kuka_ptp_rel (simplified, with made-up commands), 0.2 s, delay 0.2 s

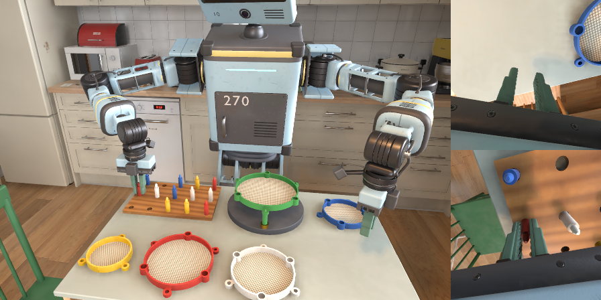R joints 84 69 -90 118 -106 77 -130, 377 -340 142, 1 -1 -100, -2 100 -1, 13. L joints 103 45 -100 80 91 -79 95, 549 321 201, 0 0 -100, -87 50 0, 26. Torso joints 488. Base. Camera 1178 65 673, -90 -13 -41, -14 99 0

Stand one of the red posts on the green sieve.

R: PTP_REL {A1 2.58, A2 0.46, A3 2.18, A4 1.99, A5 2.96, A6 3.82, A7 0.63}
R: GRIP(0.0)
